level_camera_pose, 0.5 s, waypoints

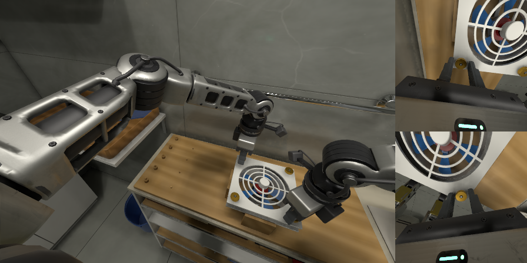R 248 408 162, 0 100 0, 93 0 37, 33. L 159 408 356, 0 100 0, -43 0 -90, 33. Base. Camera 1326, 0 63 77, 100 0 0
R562602290500600500593500537033 L540602339500600500457500410033 B500500500

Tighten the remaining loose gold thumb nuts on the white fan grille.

R562602290500600500591500542013 L540602339500600500462500408013
